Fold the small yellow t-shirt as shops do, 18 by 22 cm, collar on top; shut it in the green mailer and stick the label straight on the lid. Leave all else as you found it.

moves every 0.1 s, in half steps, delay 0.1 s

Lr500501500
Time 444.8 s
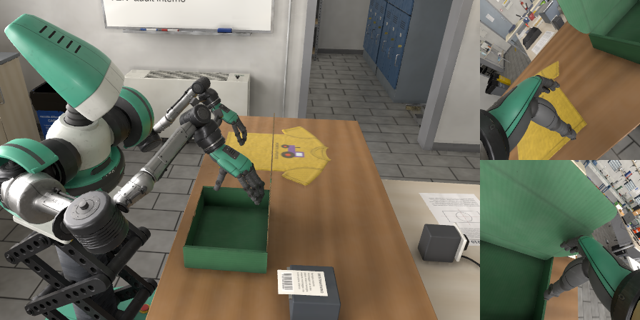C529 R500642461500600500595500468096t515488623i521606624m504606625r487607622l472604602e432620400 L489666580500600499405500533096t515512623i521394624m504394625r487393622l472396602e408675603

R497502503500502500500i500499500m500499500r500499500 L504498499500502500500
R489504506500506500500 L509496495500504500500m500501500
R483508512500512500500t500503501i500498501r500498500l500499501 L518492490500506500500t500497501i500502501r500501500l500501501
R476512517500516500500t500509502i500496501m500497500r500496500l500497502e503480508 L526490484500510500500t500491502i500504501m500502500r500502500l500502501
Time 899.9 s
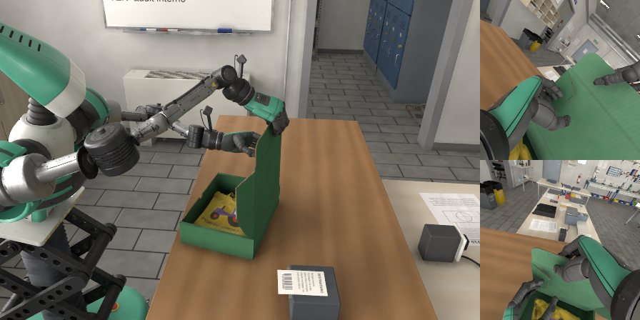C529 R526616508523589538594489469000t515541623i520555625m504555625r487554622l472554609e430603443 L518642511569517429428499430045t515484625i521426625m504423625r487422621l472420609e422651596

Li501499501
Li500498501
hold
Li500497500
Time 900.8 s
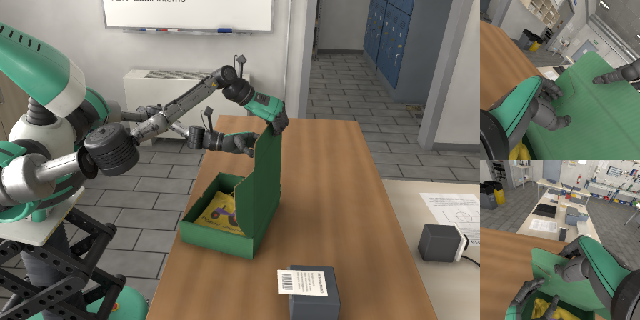C529 R526616508523589538594489469000t515541623i520555625m504555625r487553622l473554609e430603443 L518642510568517429428500431046t515484625i521424625m504423625r487422621l472420609e422651596

L492500520500514500500i500497501
L490500525500516500500i500497501
Rt501513495i500490496m500497499 L489498529500516500500
L492498530500514500500
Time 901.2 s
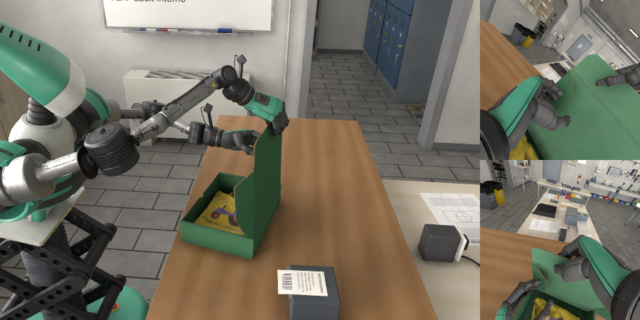C529 R526616508523589538594489469000t515541623i520555625m504555625r487553622l473554609e430603443 L516642514561517423421500438047t515484625i520422626m504423625r487422621l472420609e418649601

L494498532500512500500
L499500532500512500500i501499500
L502500531500512500500
L507500532500510500500
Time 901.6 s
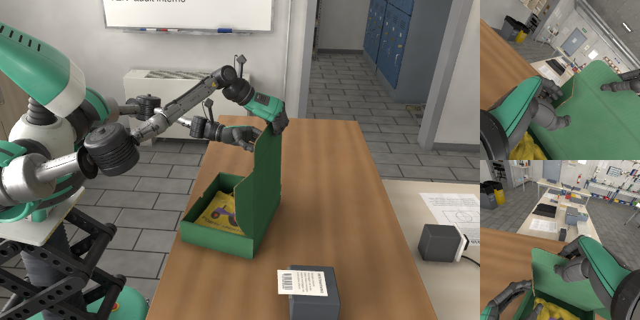C529 R526616508523589538594489469000t515541623i521554625m504554625r488553622l473554609e430603443 L515642521554517417416500445047t515484625i521421626m504423625r487422621l472420609e412645607

L507498532500510500500i500501500
L511498530500508500500
L512500528500506500500i500502500
L515500524501504502500
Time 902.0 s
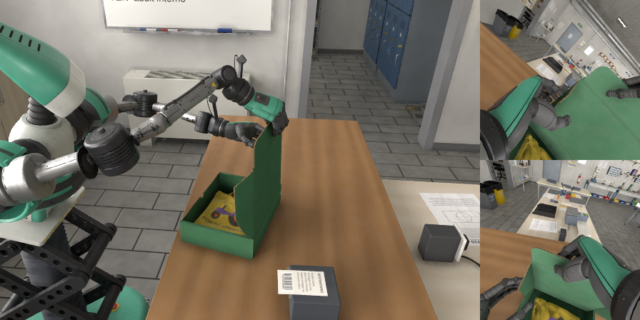C529 R526616508523589538594489469000t515541623i521554625m504554625r488553622l473554609e430603443 L517642527548516414413500451047t515484625i521421626m504423625r487422621l472420609e408642611

L515500518500504500500
L513498514
L508500510500502500500
L504498505
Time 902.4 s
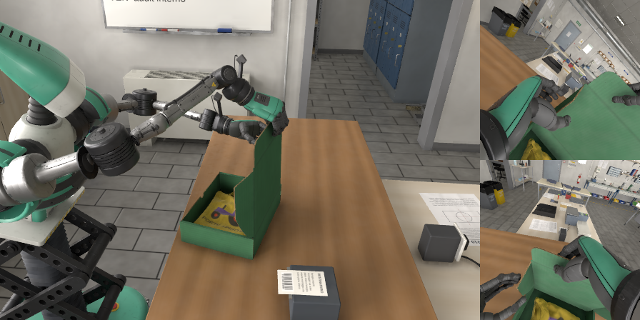C529 R526616508523589538594489469000t515541623i521554625m504554625r488553622l473554609e430603443 L520642530546516413412500453046t515484625i521422626m504423625r487422621l472420609e408641611

hold
R500500500
hold
Rt500510496i499493497m501499499r500498499
Rt500503499i500498499m500499500r500499500
Rt500499500i500501500m500501500r500501500l500501500 L499500503
Rt500499500i500501500r500502500l500502500
R500498500r500501500l500501500 L498498505
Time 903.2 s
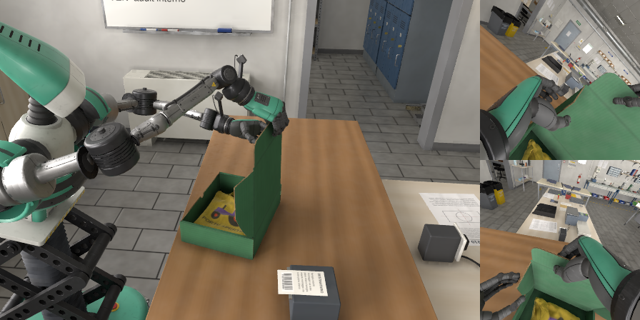C529 R526616508523589538594489469000t515540623i521555625m504555625r487553622l473554609e430603444 L520642531546516413412500453046t515484625i521422626m504423625r487422621l472420609e408640611

R499496498i500501500m500501500r500501500l500501500 L494498506
R497494499t500498500i500502500m500503500r500502500l500502500 L492498507
R497492497t500490500i500509500m500509500r500511500l500509500 L489498506
R497490497t500496500i500503500m500504500r500505500l500507500 L487494506
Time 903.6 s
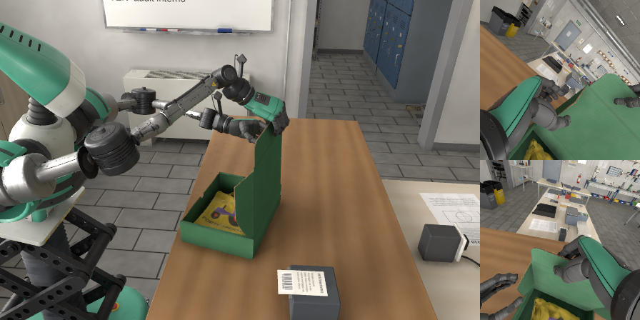C529 R526616508523589538594489469003t515539623i521557625m504556625r487555622l473555609e430603444 L519642532546517413412500453046t515484625i521422626m504423625r487422621l472420609e407640612

R496484495t500492500i500507500m500507500r500509500l499510500 L487492511500502500500
R495478493t500497500i500502500m500503500r500503500l500505500 L486486513500506500500
R494468489t500492500i500507500m500507500r500507500l500508500e491476499 L483480512500508500500
R491460486t500497501i500503501m500503501r500503500l500503500e489466498 L479474514500508500500
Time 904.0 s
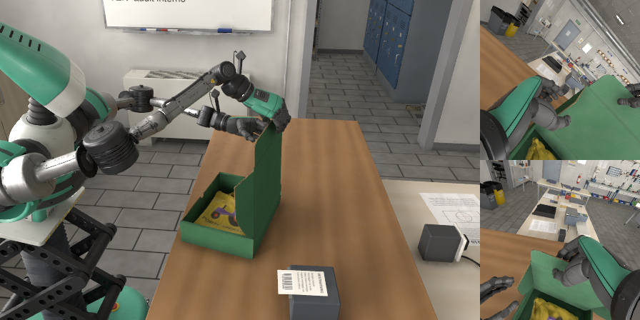C529 R525613507523589538594489469018t515531624i521564625m504564625r487565622l472566609e429602443 L516641534545517412411500455046t515484625i521423626m504423625r487422621l472420609e404638614

R488456483t500494501i500506500m500505500r500505500l500506500 L477470512500506500500
R487458481i500503500l500503500 L477464512502508499500
R488468477503500501500t500496500i500504500m500504500r500504500l500505500 L479466507507510502500
R486476471t500498500i500501500m500502500r500501500l500502500 L482464504512510504500l500501500
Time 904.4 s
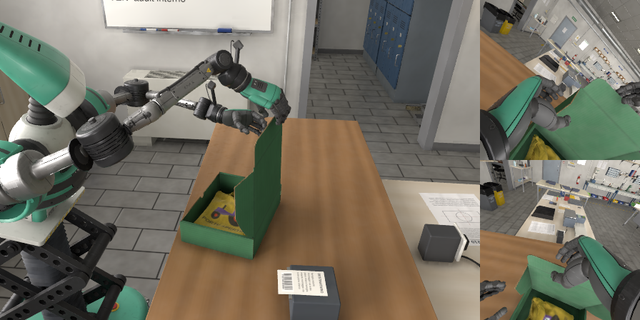C529 R523605504523589538594489469029t515525624i521569625m504569625r487570622l472572609e427596442 L512635537540517410409500459046t515484625i521423626m504423625r487422621l472420609e400632617

R482484460504502501500t500497500i500503500m500502500r500502500l500503500 L482462498517512507500e493464505
R477486447506502498500m500502500r500502500 L479458495522514507500t500499500i500501500
R473488435508502499500 L480454490526516508500
R471490430508500499500t500498500i500502500m500502500r500502500l500502500 L480456486526518508500m500501500r500501500
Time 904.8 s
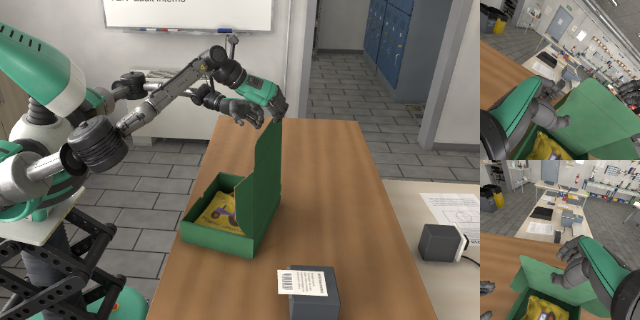C529 R520601496524588541594489467035t515522624i521572625m504572625r487572622l473575609e426595431 L508627537532528410406501467046t515484625i521423626m504423625r487422621l472421609e398626618

R474492424508500499500e482506417 L483454483526518508500
R475494422508502499500t500498500m500502500r500502500e474506418 L486454484526516508500
R479496422508502499500i500501500 L491454480525516506500
R483500426512500498500l500501500 L496454476525516504500t500499500l500501500
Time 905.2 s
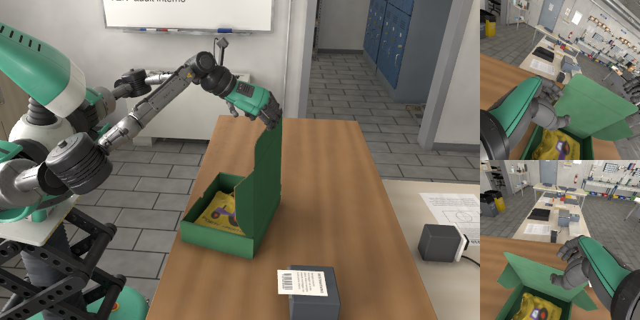C529 R515599481526585546593490466039t515520624i521574625m504574625r487574622l473577609e422597414 L504619534520546414402501478045t515483625i521423626m504424625r487423621l472421609e402622616

R487504426515500499500t500499500 L502456470524516502500
R488508422518500498500t500499500i500501500m500501500r500501500 L506456462525514500500i500501500m500501500e548464466
R489510419518500498500 L508456455525514498500
R489512419520500495500t500499500i500501500l500501500 L509456448525514498500
